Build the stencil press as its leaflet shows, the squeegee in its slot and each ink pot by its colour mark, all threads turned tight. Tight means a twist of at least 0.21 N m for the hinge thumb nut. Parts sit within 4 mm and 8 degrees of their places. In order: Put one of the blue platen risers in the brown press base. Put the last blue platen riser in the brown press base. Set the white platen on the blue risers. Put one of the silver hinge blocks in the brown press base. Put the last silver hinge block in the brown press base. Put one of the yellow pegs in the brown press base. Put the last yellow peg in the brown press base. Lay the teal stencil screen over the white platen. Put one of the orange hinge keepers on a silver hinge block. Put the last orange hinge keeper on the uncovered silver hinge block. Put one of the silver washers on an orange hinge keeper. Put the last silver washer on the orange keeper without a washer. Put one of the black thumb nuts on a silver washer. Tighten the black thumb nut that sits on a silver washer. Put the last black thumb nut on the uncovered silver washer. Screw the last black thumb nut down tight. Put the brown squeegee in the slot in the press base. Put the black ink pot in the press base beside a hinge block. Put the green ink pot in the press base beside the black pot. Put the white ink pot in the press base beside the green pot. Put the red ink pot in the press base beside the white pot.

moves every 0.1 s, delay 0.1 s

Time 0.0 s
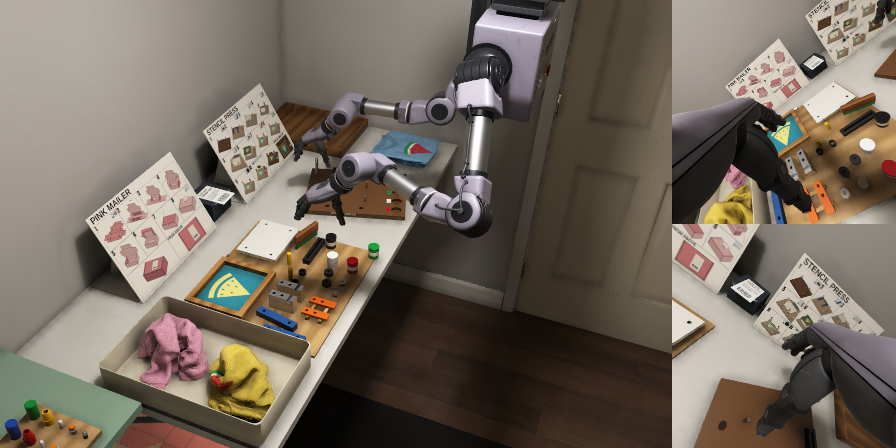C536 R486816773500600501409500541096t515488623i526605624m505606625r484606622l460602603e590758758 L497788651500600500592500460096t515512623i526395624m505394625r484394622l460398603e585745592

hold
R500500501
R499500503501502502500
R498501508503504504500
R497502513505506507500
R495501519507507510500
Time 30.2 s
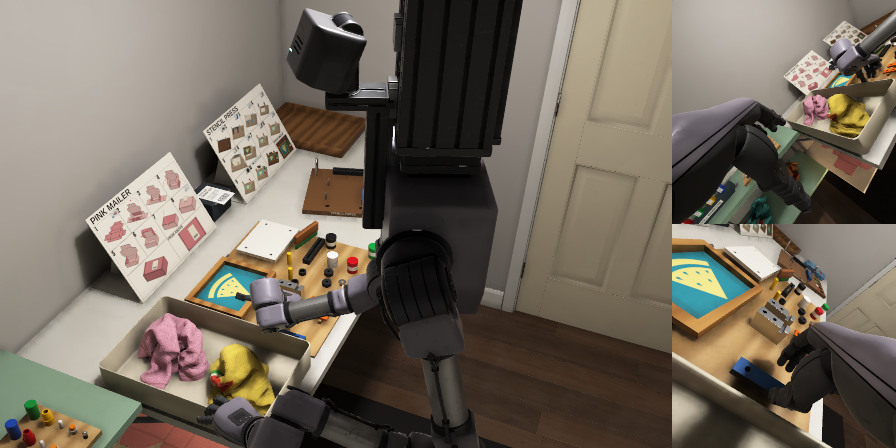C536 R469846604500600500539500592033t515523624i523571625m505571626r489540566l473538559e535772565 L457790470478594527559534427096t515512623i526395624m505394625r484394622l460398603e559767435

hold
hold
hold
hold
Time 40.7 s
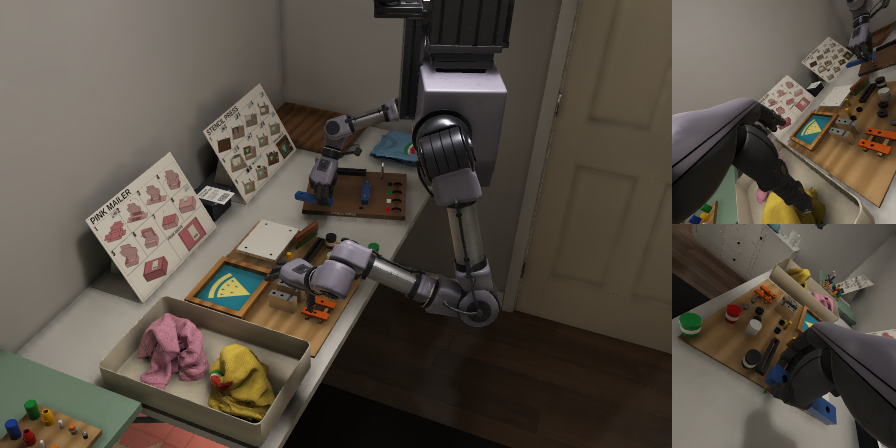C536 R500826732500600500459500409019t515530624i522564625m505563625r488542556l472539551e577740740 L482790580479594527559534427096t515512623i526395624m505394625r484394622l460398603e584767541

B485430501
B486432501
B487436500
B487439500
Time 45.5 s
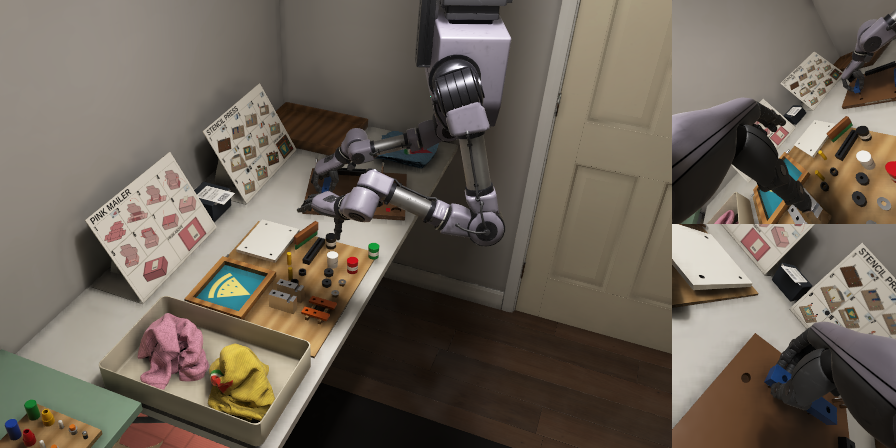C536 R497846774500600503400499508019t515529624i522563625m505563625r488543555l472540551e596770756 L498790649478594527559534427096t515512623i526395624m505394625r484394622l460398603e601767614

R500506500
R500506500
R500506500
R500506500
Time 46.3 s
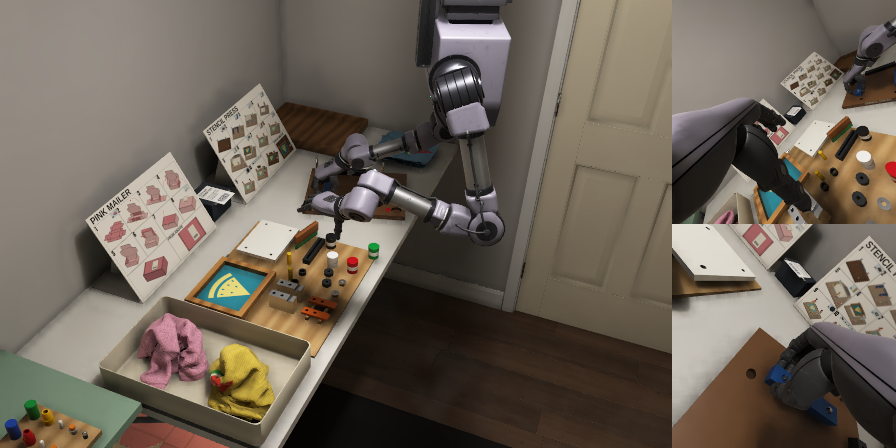C536 R497852774500600503400499508019t516529624i522563625m505563625r488543555l472540551e594771755 L498790649478594527559534427096t515512623i526395624m505394625r484394622l460398603e601767614

hold
hold
R500500500
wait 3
Rt502525491i499488496m500486494
Rt501509498i500496499m500495498
Rt500499500i500501500m500501500
hold
Ri500501500m500501500
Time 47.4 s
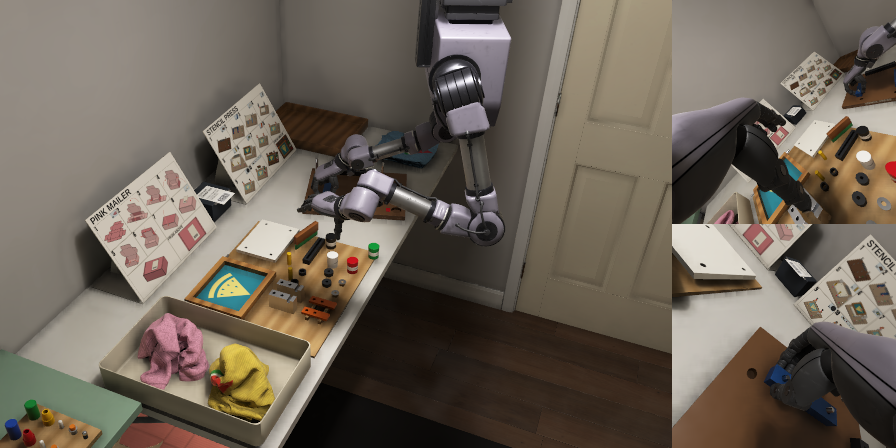C536 R497852774500600503400499508020t516528624i522564625m505563625r488543555l472540551e593771755 L498790649478594527559534427096t515512623i526395624m505394625r484394622l460398603e601767614

Rt500500499i500501500
Rt500498500i500503500m500503500
Rt500495500i501505500m500506500r500499503l500499502
Rr500497506l500499504
Rt500498500m500503500r500497507l500499504
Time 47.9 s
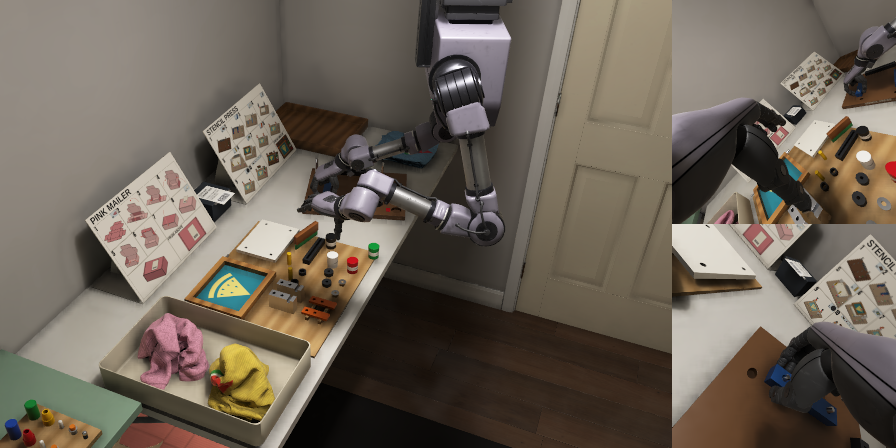C536 R497852774500600504400499508028t515525624i522568625m505568625r488543556l472540551e593771755 L498790649478594527559534427096t515512623i526395624m505394625r484394622l460398603e601767614

Rr500498506l500499505
Rr500500505l500499504
Rl500499504
Rl500499502
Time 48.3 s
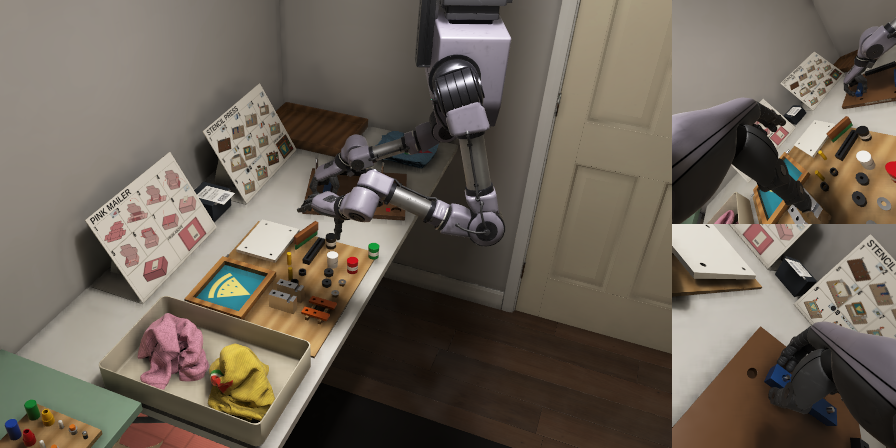C536 R497852774500600504400499508033t515523624i523570625m505571625r489540565l473538558e593771755 L498790649478594527559534427096t515512623i526395624m505394625r484394622l460398603e601767614

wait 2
Lr500502500
Lr502520501l502508504
Lr504552487l508536505
Lr505561457l512560485
Lr503541447l510553457
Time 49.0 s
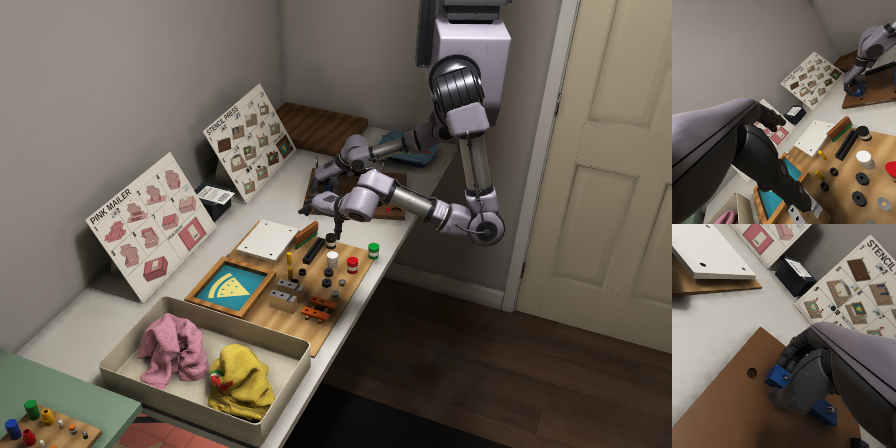C536 R497852774500600504400499508033t515523624i523570625m505571625r489540566l473538559e593771755 L498790649478594527559534427096t515512623i526395624m505394625r486419621l463411609e601767614

Lr500513461l505526455
hold
Lr500500495l500499491
R500498500 L498500501t500499501i500501501m500502500l500499496
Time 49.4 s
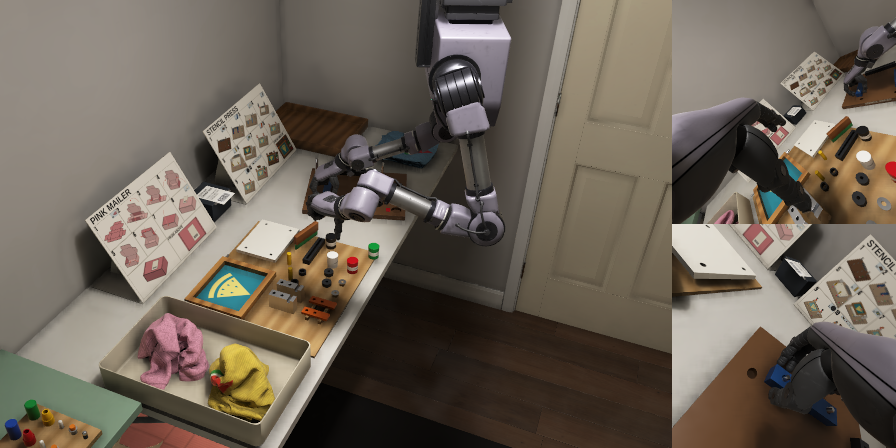C536 R497852774500600504400499508033t515523624i523570625m505571625r489540566l473538559e593771755 L498790649478594527559534427096t515512623i526395624m505394625r489460568l473463564e601767614

R500487500500499500500 L490500508501503500500t500495501i500505501m500505500
R500474499500497500500i500501500m500501500 L478501517501507501500t500492501i499508501m500508500
R496463497500487503500 L465501528502511502500t500490501i499509500m500510500
R491459492499476506500 L456502535503514502500t500490501i500505499m500511500
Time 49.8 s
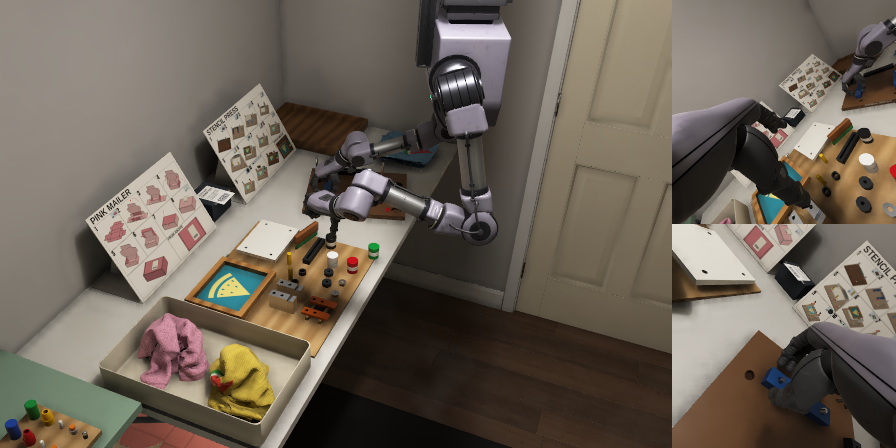C536 R497847773499600504400499507033t515523624i523571625m505571625r489540566l473538559e596770756 L494791652479594529556535425092t515507624i525403627m505399625r489460566l473462560e595769619

R484459484498468508500 L450501540503516502500t500490500i500503498m500511500
R476461476496465509500 L446501543503517502500t500489500i500504499m500511500
R471464472495465509500 L446501543504516502500t500489500i499507500m500511500
R469465471494465508500 L446501543504516501500t500489500i499510500m500511500
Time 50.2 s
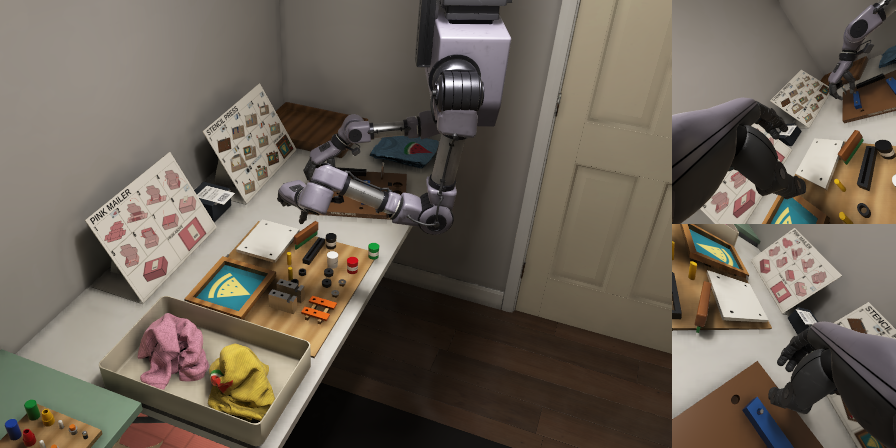C536 R491831767489599500406489468034t515523624i523571625m505571625r489540566l473538559e597769765 L474792668484592537537540416069t515494624i525409626m505413625r489460566l473462560e567772635

R469466471493465507500 L449501540504515501500t500490500i499510500m500511500
R468466471492465506500 L454501536503514501500t500491500i499510500m500505500
R468466471491465505500 L463501529502511501500t500498500i499510500m500505500
R467466471490465505500 L473500521502508501500t500498500i500505500
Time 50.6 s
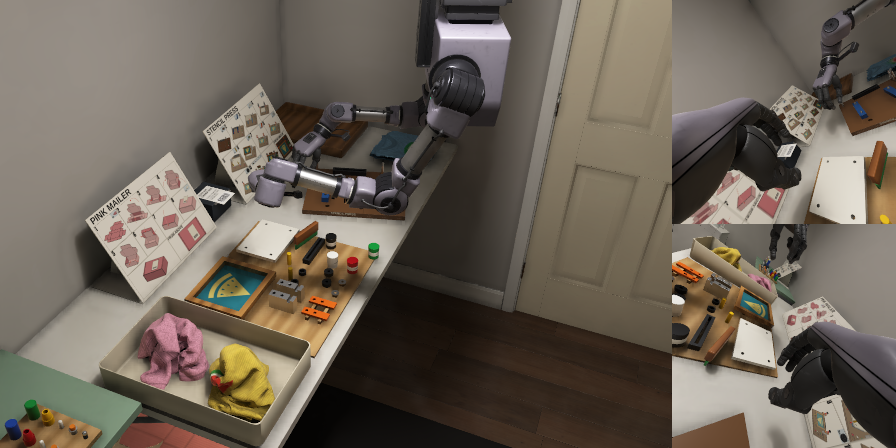C536 R479817755482597485434477429034t516523624i523571625m505571625r489540566l473538559e581768773 L454792685492589545517545413043t515482625i523421626m505426625r489460566l473462560e539763645

R468467472490465503500 L487501510t500500499m500501500
R467467471490465502500 Lt501488498i500505499m500505499r500500499l500500499
R467467472490467501500 L499501499t500499500i500502500m500501500r500500499l500500499
R470470474491470500500 Lt500499500i500503500m500501500l500501500
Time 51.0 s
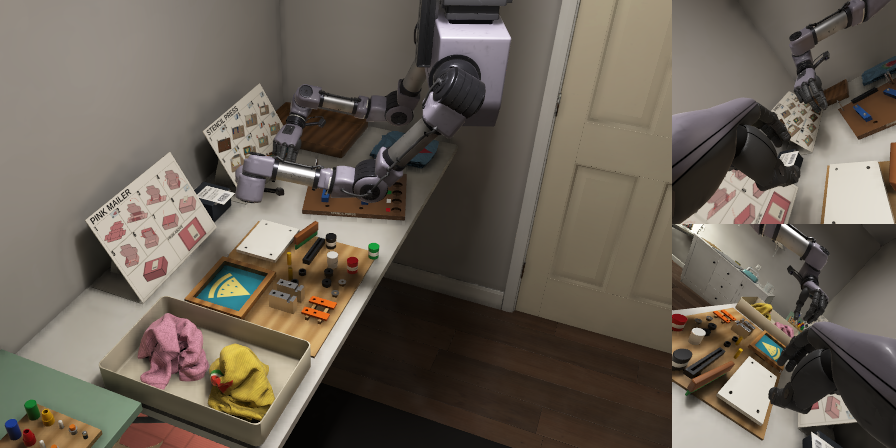C536 R466804742490593465476464410034t515523624i523571625m505571625r489540566l473538559e553765771 L447792691495588547511547412035t516478624i523427626m505428625r489460566l473462559e529756647

R477476480493476499500 Lt499503501i500499500m500498500r500500501l500500501
R483482485495482499500 Lm500499500r500500501
R492491492497491499500
R497497497499497500500
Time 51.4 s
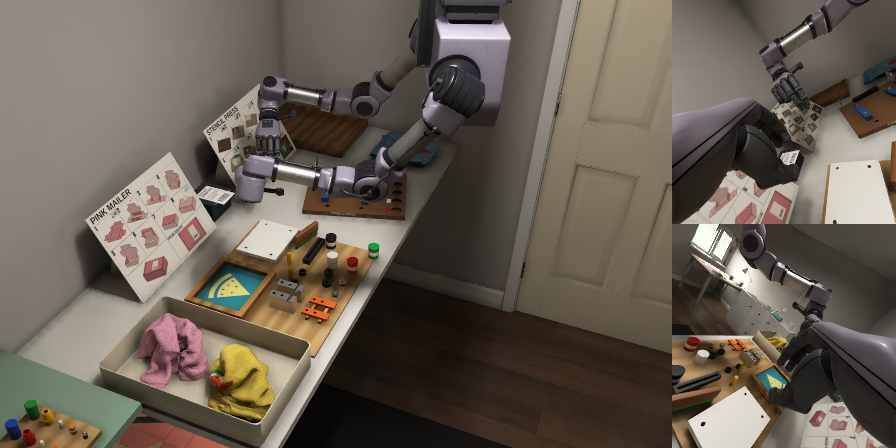C536 R457793733504589454508454411034t515523624i523571625m505571625r489540566l473538559e528753763 L446792691494588547511547412034t515478624i523429625m505429625r489460566l473463560e529756646

hold
hold
hold
R500503500 L500503500
R500508500e500507500 L500508500e499507500
